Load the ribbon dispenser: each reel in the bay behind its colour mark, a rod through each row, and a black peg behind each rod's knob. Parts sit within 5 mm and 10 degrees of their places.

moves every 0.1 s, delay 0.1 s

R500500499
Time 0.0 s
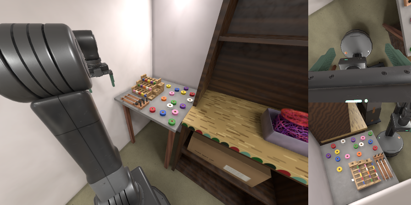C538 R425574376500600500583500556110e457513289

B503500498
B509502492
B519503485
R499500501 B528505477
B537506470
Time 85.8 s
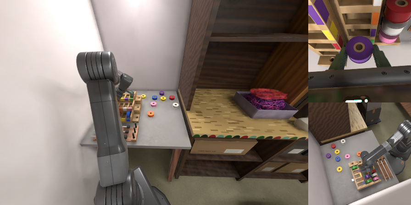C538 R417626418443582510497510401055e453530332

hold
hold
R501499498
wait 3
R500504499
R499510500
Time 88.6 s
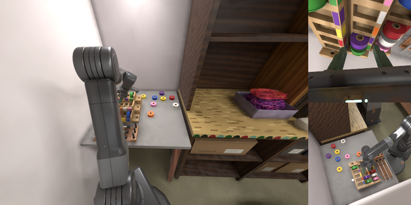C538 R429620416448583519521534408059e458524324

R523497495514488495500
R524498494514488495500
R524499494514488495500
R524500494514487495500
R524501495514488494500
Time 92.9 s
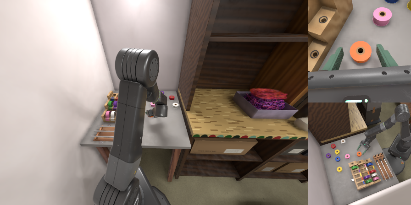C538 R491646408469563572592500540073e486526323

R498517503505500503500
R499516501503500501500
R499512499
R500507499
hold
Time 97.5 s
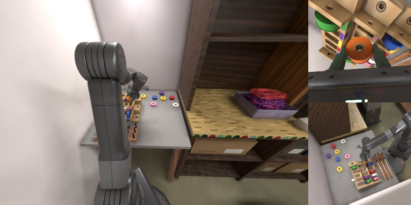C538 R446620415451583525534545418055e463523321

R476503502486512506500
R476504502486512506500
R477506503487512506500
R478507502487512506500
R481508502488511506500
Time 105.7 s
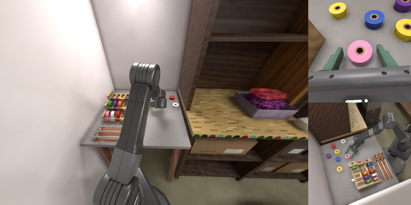C538 R495653443474557578595500531073e489543345

R500506499
R500502498
hold
hold
R500498499500500500479
hold
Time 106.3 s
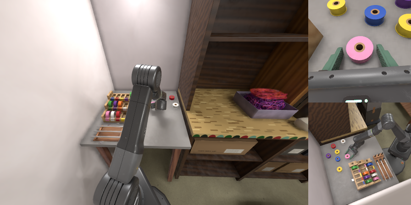C538 R496655443474557578595500531073e490544346

hold
hold
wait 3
R500499499500500500495
hold
hold
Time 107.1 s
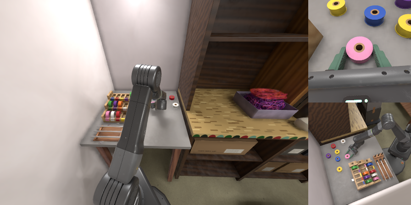C538 R496654443474557578595500531056e490544346

R499495498500499499500
R498489498499498497500
R496481496496496493500
R493475494493494490500
R490472492491492487500
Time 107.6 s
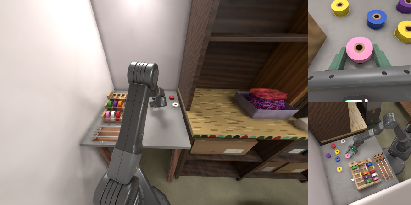C538 R494649442474562574593495536056e487541343

R488473491491492486500
R486473490491492486500
R484474489491492486500
R483475489491491486500
R482477488491491486500
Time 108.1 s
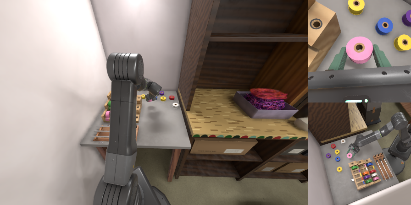C538 R487634438482580558583480553056e474531334

R482477488491491486500
R481477487491491486500
R481478487491491486500
R480479487491492486500
R479480486491492486500
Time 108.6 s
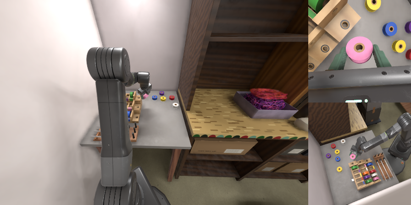C538 R477622431497591541566471570056e465526327

R478481486491491486500
R478482486491491486500
R477483486491491486500
R476485486491491487500
R475488486490491487500
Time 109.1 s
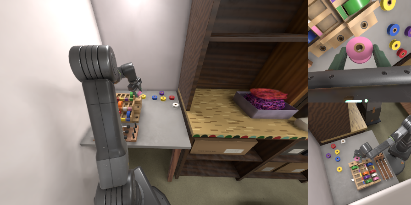C538 R464612424518595525542470585056e455524323

R474492486490491486500
R474498486491492486500
R476506488491492486500
R479514490491491487500
R485521494491491487500
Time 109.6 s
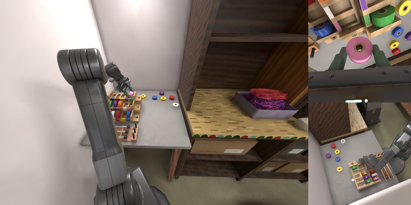C538 R451612418538591513522477595056e447527325

R491525496491491487500
R496525498492492488500
R499522499494494490500
R500514499496496493500
R500507499498498497500
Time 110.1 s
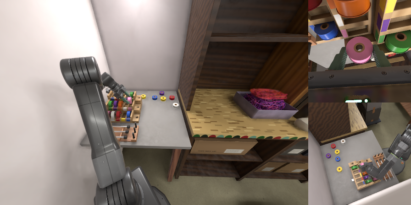C538 R448625417556582507505488599056e437534333

R500502499499499499500
hold
R500499499
hold
R501500499
R500504500
R500510500
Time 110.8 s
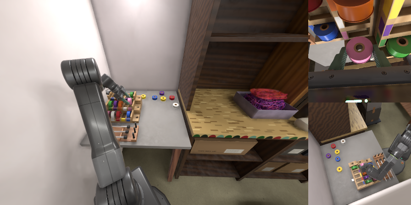C538 R448626417558582507503490599056e436536335

R500515501
R500517501
R500513500
R500507499500500500510
R500502499500500500504
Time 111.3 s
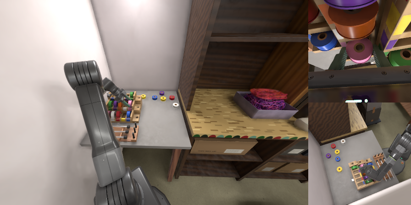C538 R448634418558581507503490599056e435539338

hold
R500499500
hold
hold
hold
hold
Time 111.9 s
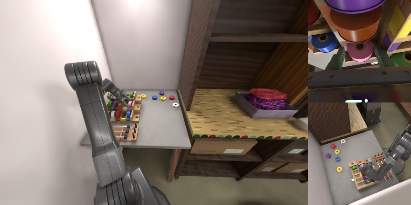C538 R448635418558581506503490599065e435539339

hold
hold
hold
hold
R499493499
R497486498501500500500
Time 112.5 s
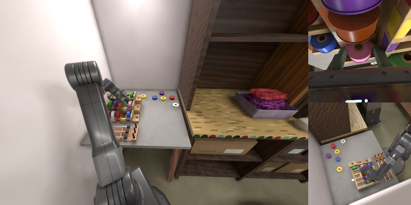C538 R448634418558581506503490599059e435539338

R495477497503502502500
R496471496504505504500
R504469498506508507500
R514473500509510509500
R525481502510511510500
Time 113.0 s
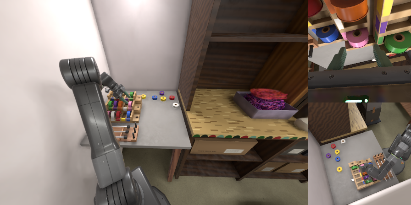C538 R448621417552585508513483598060e440532331

R532489503510512510513
R535496504511512510500
R535500504511511510500
R536502504510511510500
R536503505510512509500
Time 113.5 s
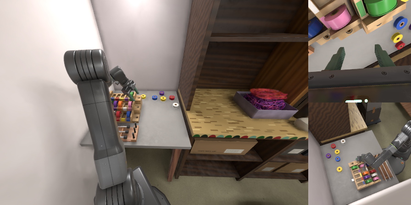C538 R463617419538591515536470589073e450527327

R536505505511512509500
R535506505511511510500
R535506505511511510500
R535507504510511510500
R535508505510511510500
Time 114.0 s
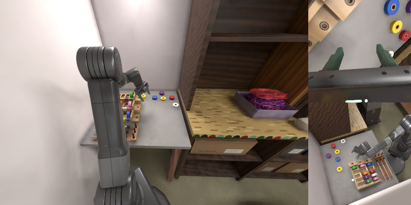C538 R483621423526593527560463571073e460525325

R535508505511512510500
R535509505511512510500
R535509505510511509500
R534509505510511509500
R534509505511511510500
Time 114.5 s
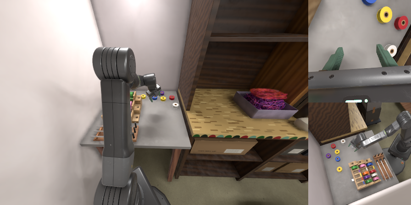C538 R503626427515590540580465548073e470526327

R534510505511512510500
R535510506510512510500
R534510506510511510500
R534511505511511510500
R534511505511512509500
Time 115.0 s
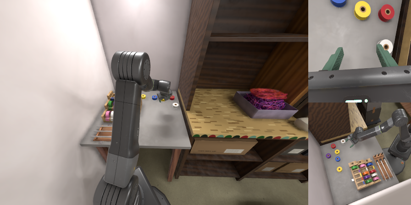C538 R524633431508582556595477520073e483531331

R534512505510512509500
R534513505510511510500
R533514505510511510500
R529514504510510509500
R523513503508509507500
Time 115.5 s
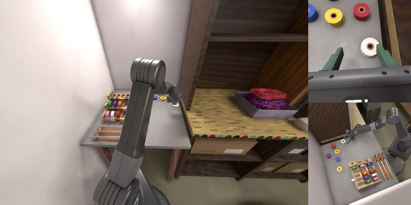C538 R541640434508573568600492498073e494536335

R514508502505506505500
R505504501
R501501499501501501500
R499500499501500500500
hold
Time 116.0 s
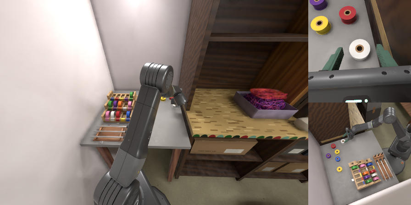C538 R548644435509567574599500488073e500540337

hold
hold
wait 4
R499502503502500500500
R499505506505500500500
R500511507508500499500
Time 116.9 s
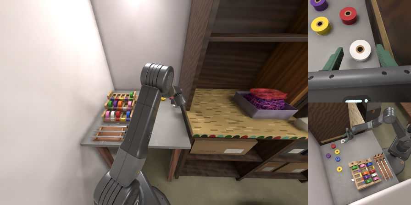C538 R548645436509565575599500488073e500541338

R500515507508500499500
R500517504506500499500
R500516501
R500511499
R499506498
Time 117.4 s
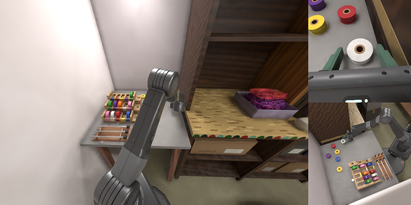C538 R548653439510557581599500488073e506547341

R499502498
hold
hold
R500499499500500500480
hold
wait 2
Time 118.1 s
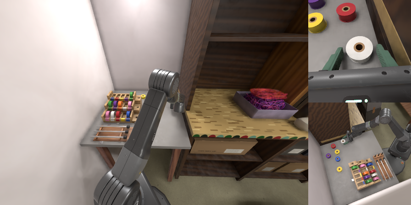C538 R548655439510557581599500488073e507548341

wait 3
R499499499500500500495
hold
hold
R498495499500500501500
R495489498499501503500
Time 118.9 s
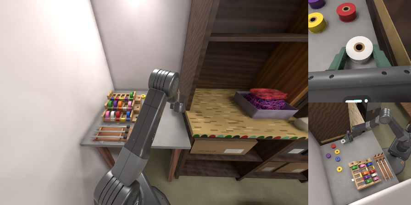C538 R548654439509558581599500488055e507548341

R487481496497502508500
R478475495495502513500
R472474494494502516500
R469476493493503517500
R466478492493503517500
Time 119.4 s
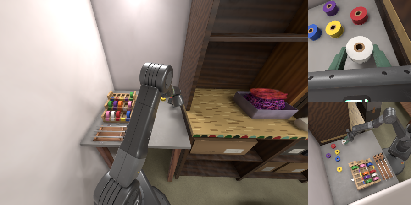C538 R538643436499565576597520484055e499540337

R465479492493503517500
R464479492493503518500
R464479492494503518500
R464480492494503518500
R464480492493503518500
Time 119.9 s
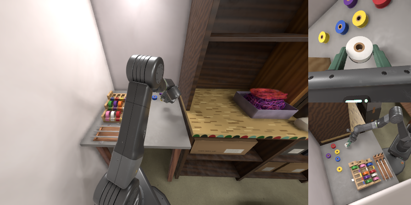C538 R519632432481571568584548474055e490532331

R463480492493502517500
R462481492493503517500
R462482492492504516500
R462483491490505514500
R463483491488507511500
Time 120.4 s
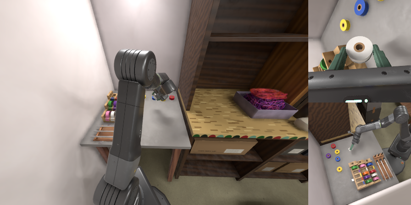C538 R496621428462572558561567458055e482526324

R463484491487508509500
R463485491486509508500
R463487491485509508500
R463488491485509507500
R462489491485509507500
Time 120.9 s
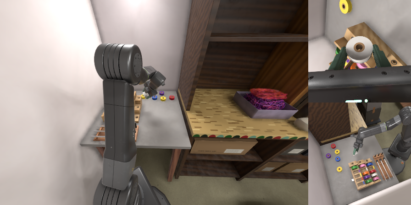C538 R476614424459580544542560432055e473522319

R461490491485509508500
R461492491485509508500
R461495491486508508500
R461498492486508508500
R461503492485509507500
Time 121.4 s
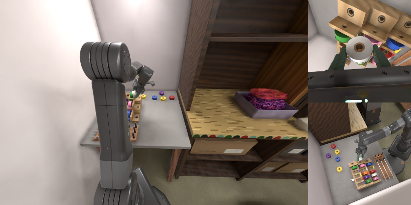C538 R455611420453584528521542412055e466522319

R462509493485509507500
R467516494486509508500
R474523496486509508500
R482526498487508507500
R489525499489506506500
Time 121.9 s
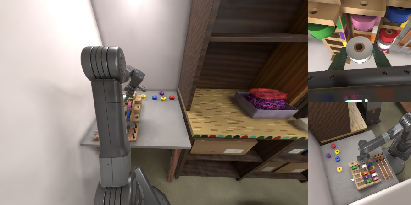C538 R439620417446583515503520402055e462525325

R495516499493504504500
R498507498497502501500
R499502498499501500500
R500500498
hold
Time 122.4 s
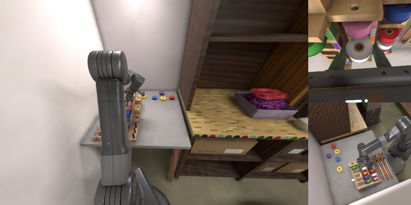C538 R437626417443582510497510401055e462529332

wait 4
R500499498
hold
hold
R500504499
R500510500
R500515500
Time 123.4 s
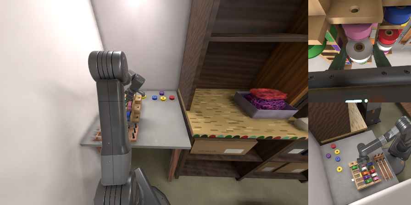C538 R437628418443582510497510401055e462530333

R500516500
R500513500
R500507500500500500510
R500502499500500500504
hold
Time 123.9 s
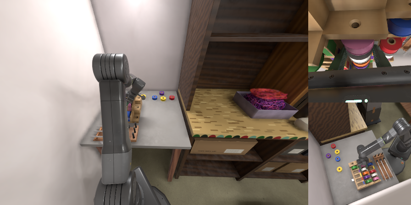C538 R437634418443581510497510401056e462532336

R500499500501500500500
hold
hold
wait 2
R502493498
R504486497
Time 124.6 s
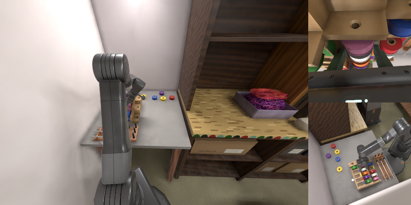C538 R437634418443581510497510401059e462532336

R508477497502498498500
R512472497505495496500
R517473499508491493500
R521476502510488491500
R525482506510487490500
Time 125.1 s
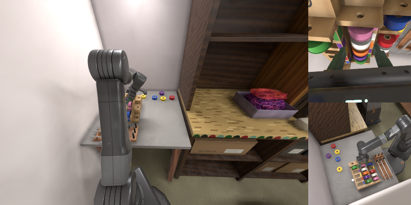C538 R443623418447584512505517402059e463528330

R528487509511487490513
R529493511511488490500
R530496512511488490500
R530499513511488490500
R530501514511488490500
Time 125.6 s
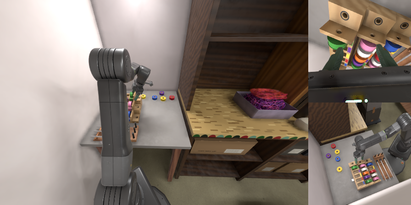C538 R459617423460590518533533412072e466527328

R529503515511487490500
R528504515511487490500
R529506515511488490500
R528507515511488490500
R528507515511488490500
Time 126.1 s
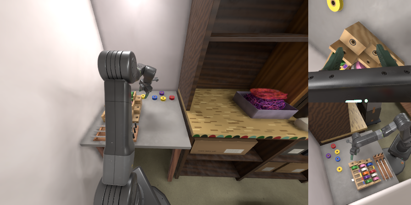C538 R475619432471591529560541431072e470529332

R527508515511488490500
R527509515511488490500
R527509515511488490500
R526509515511487490500
R526510515512487489500
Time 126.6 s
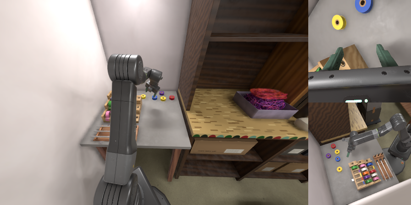C538 R490625441480589541581539456072e474533337

R526510516512488489500
R525511515511488490500
R525511515511488490500
R525512515511488490500
R524513515511487490500
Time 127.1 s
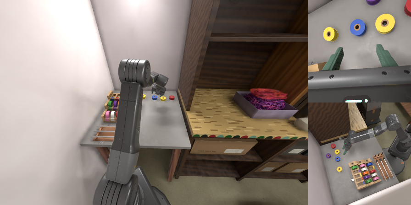C538 R504631451485582555595528485072e481538342

R523513515511487490500
R522514514511488490500
R522514514511488490500
R518515512510489491500
R514514509509490493500
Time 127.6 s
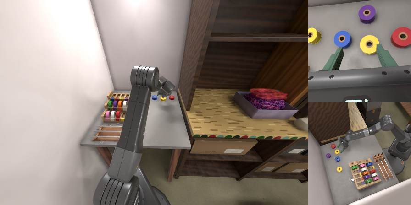C538 R517639459485572567599510512072e489547349

R508509504506493495500
R504503501503497497500
hold
R500500499
hold
